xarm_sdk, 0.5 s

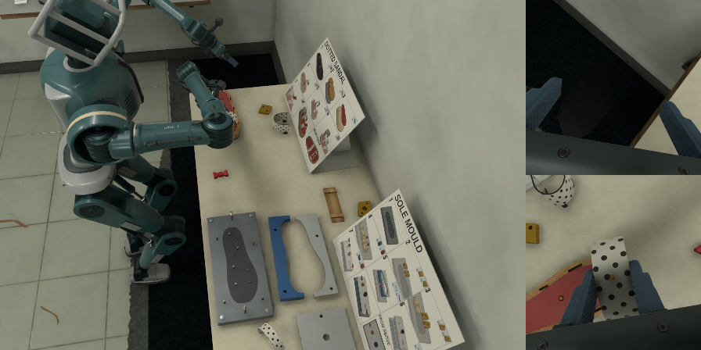R 423 -4 137, 49 -19 -85, -36 -93 0, 35. L 507 354 109, 53 24 -81, 40 -92 -1, 110. Base. Camera 238 -1090 1251, 18 57 -80, 96 -27 2
right.set_servo_cartesian([422.7, -3.8, 137.1, 179.8, -31.5, -21.0])
right.set_gripper_position(272)
left.set_servo_cartesian([506.6, 354.3, 108.6, -179.3, -35.5, 23.3])
left.set_gripper_position(850)
base.move(0.0, 0.0, 0.0)

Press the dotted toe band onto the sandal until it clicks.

right.set_servo_cartesian([422.7, -3.8, 137.2, 179.7, -31.5, -21.0])
right.set_gripper_position(196)
left.set_servo_cartesian([506.5, 354.3, 108.7, -179.3, -35.6, 23.3])
base.move(11.0, 50.8, -5.0)
